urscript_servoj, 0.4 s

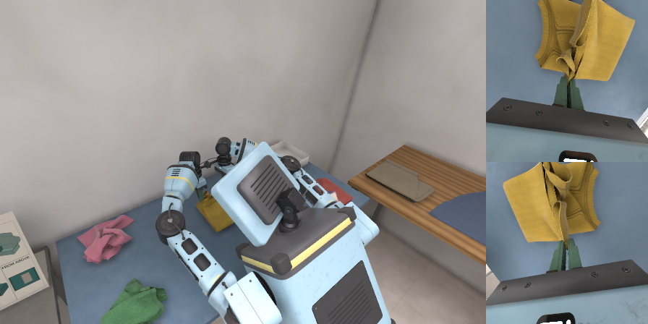R joints 144 5 -85 50 108 -107 -41, 614 -35 108, -15 8 -99, 99 2 -15, 6. L joints 143 16 -86 61 108 -106 -41, 615 101 104, -14 -9 -99, -99 1 13, 4. Torso joints 209. Base. Camera -176 475 911, 65 -50 -57, -60 -80 2
servoj([2.5097, 0.0819, -1.4830, 0.8802, 1.8769, -1.8616, -0.7158]) # right
rq_move(240) # right
servoj([2.5042, 0.2754, -1.4966, 1.0579, 1.8849, -1.8429, -0.7240]) # left
rq_move(246) # left
set_torso([0.209])
set_base([0.000, 0.000, 0.0000])

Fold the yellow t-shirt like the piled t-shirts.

servoj([2.4470, 0.0234, -1.5118, 0.7358, 1.8193, -1.8162, -0.8266]) # right
servoj([2.4515, 0.2219, -1.5445, 0.9305, 1.8480, -1.7880, -0.8239]) # left
rq_move(255) # left
set_torso([0.210])
